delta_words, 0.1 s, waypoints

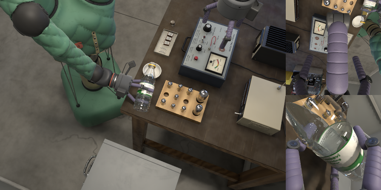R 57 935 449, 95 18 -27, 12 -97 -22, 81. L 248 572 480, 0 100 0, -92 0 -40, 102. Camera 1817, 3 90 43, 100 -3 0

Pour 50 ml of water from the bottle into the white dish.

R down 11 near 2 tipnear 5 tipleft 1 close 9 L right 0 tipaway 0
